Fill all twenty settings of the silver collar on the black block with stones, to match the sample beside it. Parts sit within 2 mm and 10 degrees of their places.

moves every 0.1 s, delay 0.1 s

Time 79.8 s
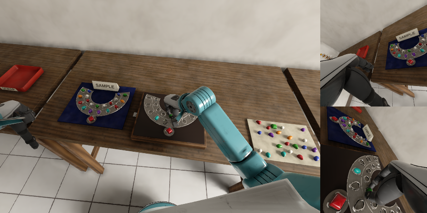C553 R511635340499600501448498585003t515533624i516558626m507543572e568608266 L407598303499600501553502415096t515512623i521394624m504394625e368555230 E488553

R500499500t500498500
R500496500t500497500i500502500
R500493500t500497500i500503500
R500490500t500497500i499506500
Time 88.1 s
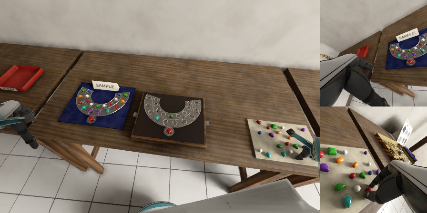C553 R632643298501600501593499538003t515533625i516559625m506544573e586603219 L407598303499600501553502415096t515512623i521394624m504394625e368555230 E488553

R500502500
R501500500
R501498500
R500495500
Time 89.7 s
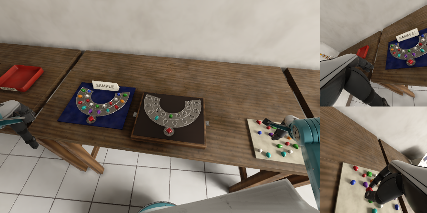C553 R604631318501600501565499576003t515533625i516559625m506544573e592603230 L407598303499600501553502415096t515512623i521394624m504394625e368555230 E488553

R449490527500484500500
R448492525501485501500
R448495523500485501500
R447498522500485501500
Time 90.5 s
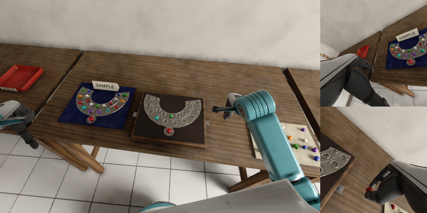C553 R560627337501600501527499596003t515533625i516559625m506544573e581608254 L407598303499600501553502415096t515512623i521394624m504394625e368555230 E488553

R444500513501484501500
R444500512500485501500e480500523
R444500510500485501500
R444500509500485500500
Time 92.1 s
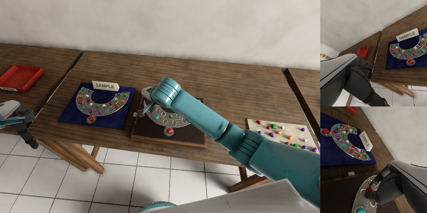C553 R489631346500600502456498590003t515533625i516559625m506544573e561599286 L407598303499600501553502415096t515512623i521394624m504394625e368555230 E488553

hold
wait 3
R500504500500499500500
R500507500500498500500
R500509500500498500500
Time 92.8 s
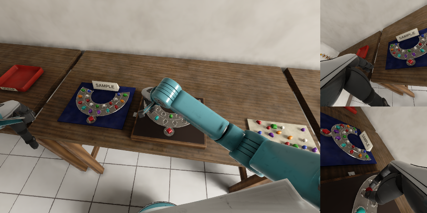C553 R489632346499600502455498589003t515533625i516559625m506544573e561599285 L407598303499600501553502415096t515512623i521394624m504394625e368555230 E488553

R500507500500498500500
R500506499
R499504500
R500504500
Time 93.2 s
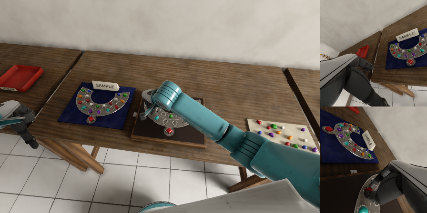C553 R489635345499600502453498588003t515533625i516559625m506544573e562600285 L407598303499600501553502415096t515512623i521394624m504394625e368555230 E488553

R500503500
hold
hold
Rt500501500i500499500
R500500500t500499500i500499500
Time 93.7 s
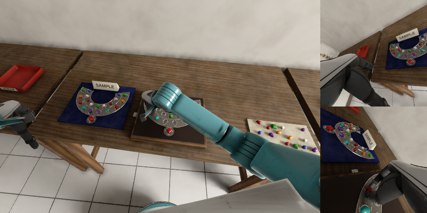C553 R489635345499600502453498588003t515533625i516560626m506544573e562600285 L407598303499600501553502415096t515512623i521394624m504394625e368555230 E488553

Ri500501500
R500499500t500498500i500502500
R500496500t500498500i500503500
R501491500t500497500i499504500
R504485500t500497500i499504500m500500501
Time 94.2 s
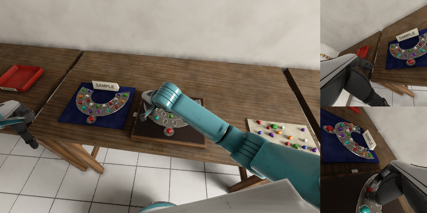C553 R489634345499600502453498588006t515531625i516561625m506544572e562600285 L407598303499600501553502415096t515512623i521394624m504394625e368555230 E488553

R511481500500501500500
R526478500i500502500
R541477498500502500500m500500501
R550481496500503500500
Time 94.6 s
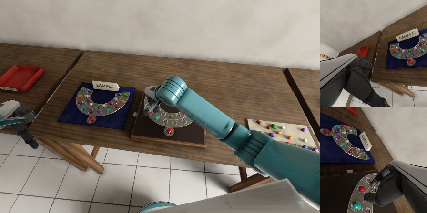C553 R497626345499600502454498589010t515529625i515564625m506544574e570599285 L407598303499600501553502415096t515512623i521394624m504394625e368555230 E488553

R553486494499504500500
R554489493499504500500
R554491491499505500500
R554493489500506499500e546488481
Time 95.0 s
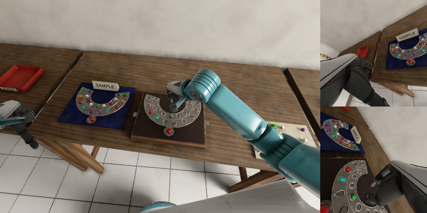C553 R519620343499600502459498591011t515529625i515564625m506544574e588596279 L407598303499600501553502415096t515512623i521394624m504394625e368555229 E488553

R554494487500506499500e546485478
R553496485499506500500
R552498483499507500500
R552500481500508500500
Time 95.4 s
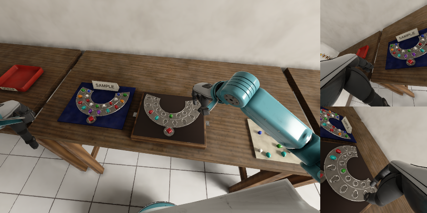C553 R541618337499600502468498595011t515529625i515564625m506544574e607589268 L407598303499600501553502415096t515512623i521394624m504394625e368555229 E488553

R551502479500509500500
R550504477499509499500
R549505475499510499500
R548507474500510500500e519478449
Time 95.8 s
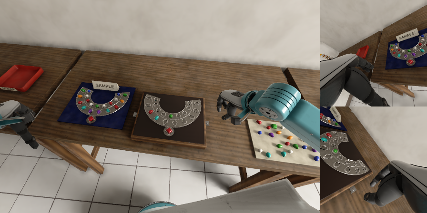C553 R562618328499600502480498598011t515529625i515564625m506544574e622577250 L407598303499600502553502415096t515512623i521394624m504394625e368555229 E488553

R547509472500511500500e508487443
R546511470499512499500e498494442
R545513469499512499500e492496442
R543518468500513499500e487496444
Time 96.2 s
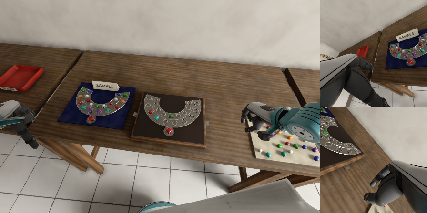C553 R582622316499600502496498600011t515529625i515564625m506544574e622574226 L407598303499600502553502415096t515512623i521394624m504394625e368555230 E488553

R539521469500513499500e484497451
R528522477500510499500e484501466
R516520487499507499500e486508482
R506513495499504499500e492507493
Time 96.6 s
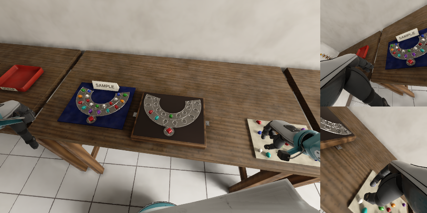C553 R596630305500600502511498599011t515529625i515564625m506544574e616574211 L407598303499600502553502415096t515512623i521394624m504394625e368555230 E488553

R502505499500502500500e497503498
hold
hold
hold
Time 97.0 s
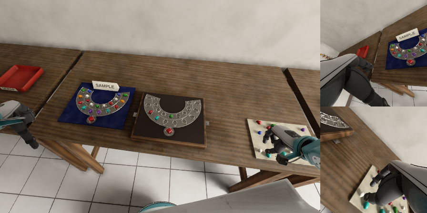C553 R597633304500600502514498599011t515529625i515564625m506544574e615574211 L407598303499600501553502415096t515512623i521394624m504394625e368555230 E488553

R500508500
R501517501
R501519501
R501517501
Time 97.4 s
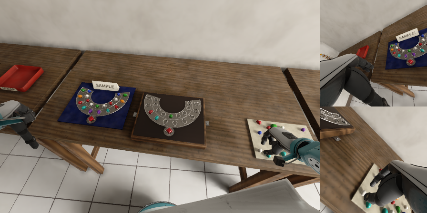C553 R597638305500600501514499599011t515529625i515564625m506544574e614577211 L407598303499600501553502415096t515512623i521394624m504394625e368555230 E488553

R501513500
R500510500
R500506500
R500504500
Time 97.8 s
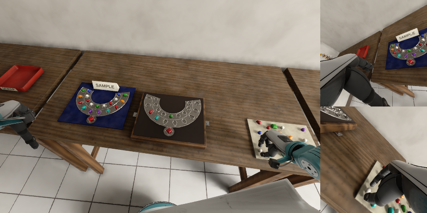C553 R597642305500600502514498599011t515529625i515564625m506544574e613579211 L407598303499600501553502415096t515512623i521394624m504394625e368555230 E488553

R500503500
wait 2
Rt501500499
R500500499
hold
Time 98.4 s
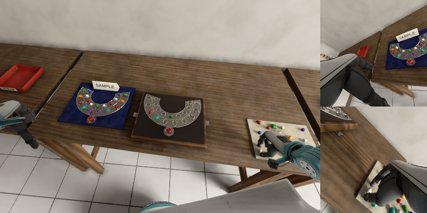C553 R597643305500600502514498599011t515528624i515564625m506544574e613579211 L407598303499600501553502415096t515512623i521394624m504394625e368555230 E488553

hold
hold
Rt500503501i500495500
hold
Rt500504500i500495500
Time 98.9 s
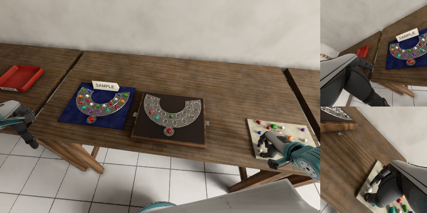C553 R597643305500600502514498599009t515529624i515563626m506544574e613579211 L407598303499600501553502415096t515512623i521394624m504394625e368555230 E488553

Rt500505500i501494500
Rt500506500i501495500
Rt500502500
Rt500501499i500498499m500500499
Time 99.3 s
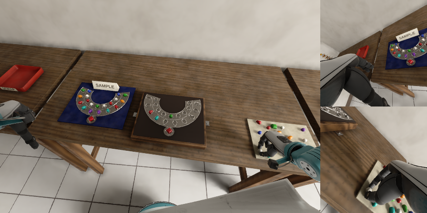C553 R597643305500600502514498599003t515533625i516558626m506544574e613579211 L407598303499600501553502415096t515512623i521394624m504394625e368555230 E488553

hold
Rm500500498
R500501500
R500502500
hold
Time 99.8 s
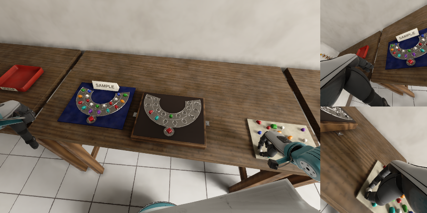C553 R597643305500600502514498599004t515532624i516558626m506544572e613579211 L407598303499600501553502415096t515512623i521394624m504394625e368555230 E488553

R501500500
R501499500
R500497500
R499495500
R499491500500499500500
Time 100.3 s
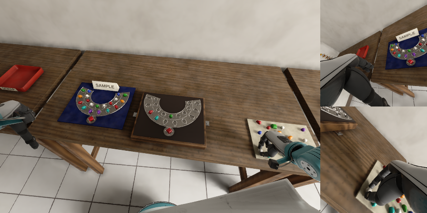C553 R597642304500600502514498599004t515532624i516558626m506544572e613578211 L407598303499600501553502415096t515512623i521394624m504394625e368555230 E488553

R499487501500497500500
R497487502500494500500
R495490503500492500500
R485492507500491500500
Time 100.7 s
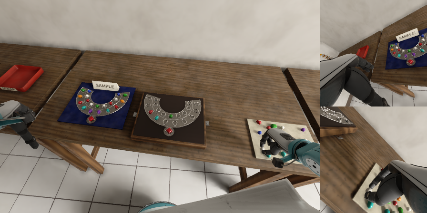C553 R596637305500600501508499600004t515532624i516558626m506544572e617574212 L407598303499600501553502415096t515512623i521394624m504394625e368555230 E488553

R473493513500490500500
R462492518500490500500
R456490521500490500500e505513537
R453488522500491500500e503515543
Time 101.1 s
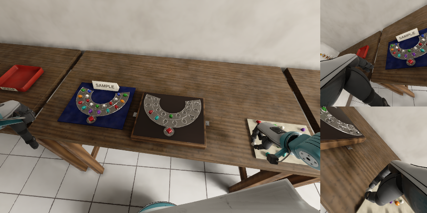C553 R584634311500600502494498600004t515532624i516558626m506544572e619578224 L407598303499600501553502415096t515512623i521394624m504394625e368555230 E488553

R452487522500491500500e498517546
R452487522500490500500e493519546
R452487522500490501500
R452490522500490501500
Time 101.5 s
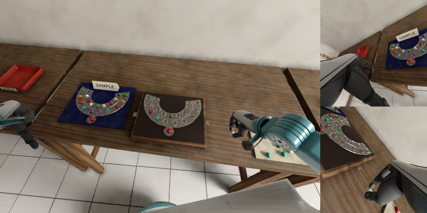C553 R564629320501600502480499598004t515532624i516558626m506544572e616586243 L407598303499600501553502415096t515512623i521394624m504394625e368555230 E488553

R452495523500490501500
R452499523500490500500
R452500523500490501500
R452500522500490501500
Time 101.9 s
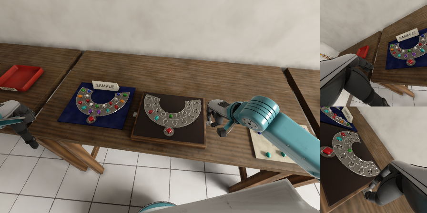C553 R544627329500600501467499594004t515532624i516558626m506544572e604595260 L407598303499600501553502415096t515512623i521394624m504394625e368555230 E488553

R452500522500490501500
R456501520501491500500
R465503517501491500500
R475506512500492501500
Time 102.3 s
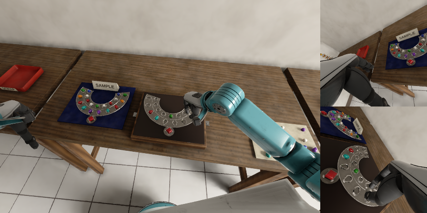C553 R525628338500600501454499589004t515532624i516558626m506544572e590599273 L407598303499600501553502415096t515512623i521394624m504394625e368555230 E488553

R485508507500494501500
R493507503
hold
R500501500500499501500
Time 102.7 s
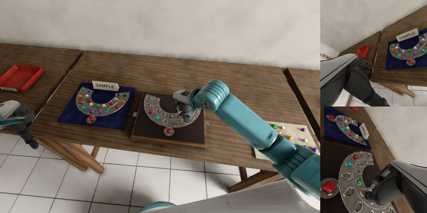C553 R519630341500600501448499585004t515532624i516558626m506544572e587599275 L407598303499600501553502415096t515512623i521394624m504394625e368555230 E488553

hold
R500500500500500500500
R500500500
hold
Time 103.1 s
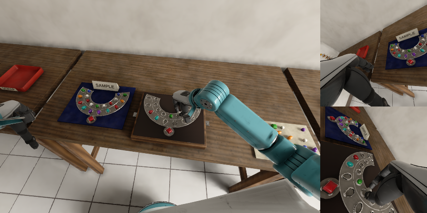C553 R519630341499600501447499585004t515532624i516558626m506544572e587599275 L407598303499600501553502415096t515512623i521394624m504394625e368555230 E488553

hold
R500504500
R500508500
R500509500
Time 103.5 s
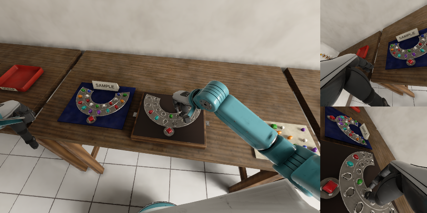C553 R519632341499600501447499585004t515532624i516558626m506544572e587599274 L407598303499600501553502415096t515512623i521394624m504394625e368555230 E488553

R500507500
R500506500
R499505500
R500504500
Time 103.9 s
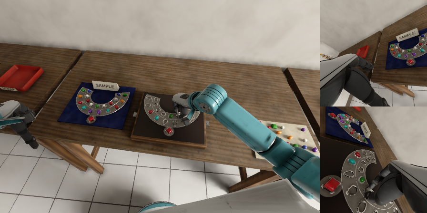C553 R519635341499600501447499585004t515532624i516558626m506544572e587600274 L407598303499600501553502415096t515512623i521394624m504394625e368555230 E488553

R500503500
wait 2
R500500500i500499500
Rt500501500i500499500
R500499500t500499500i500501500
Rt500498500i500501500
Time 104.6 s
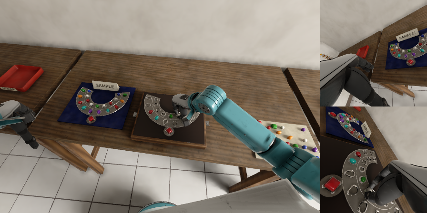C553 R519635341499600501447499585004t515532624i516558626m506544572e587600273 L407598303499600501553502415096t515512623i521394624m504394625e368555230 E488553

R500496500t500498500i500502500
R501491500t500497500i499503500
R505485499500503500500t500497500i499506500m500500501
R512480498500506500500t500499500
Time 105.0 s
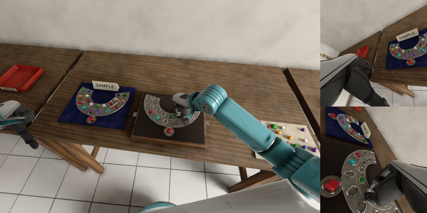C553 R519633341499600501448499585008t515529624i516560626m506544572e587599274 L407598303499600501553502415096t515512623i521394624m504394625e368555230 E488553

R526477495500508500500
R541477492500511500500m500500501
R551482489500512500500
R555487488500512500500
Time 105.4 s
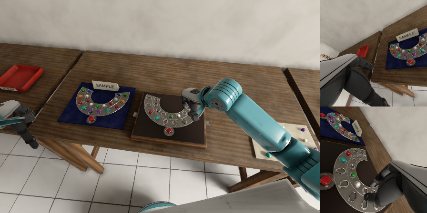C553 R532623338499600502460498591010t515529624i515564626m506544574e598596269 L407598303499600501553502415096t515512623i521394624m504394625e368555229 E488553

R556491489500512499500
R556494489499512499500
R555497489499512500500
R556500489500512500500
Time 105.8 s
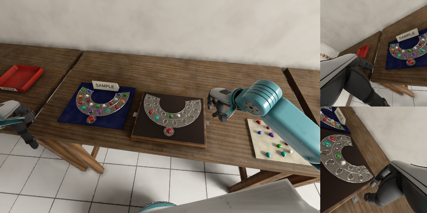C553 R556620334500600501476498597011t515529624i515564626m506544574e613587256 L407598303499600501553502415096t515512623i521394624m504394625e368555229 E488553

R556503488500512499500
R556505488500512499500e513486462
R556507489500512499500
R555510489500513500500
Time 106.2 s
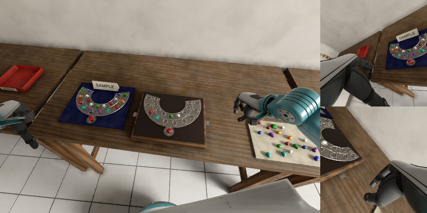C553 R579621329500600502493498600011t515529624i515564626m506544574e620581240 L407598303499600502553502415096t515512623i521394624m504394625e368555229 E488553

R554515489500512500500
R550521490500511499500
R536523493500509499500
R520521496500507499500
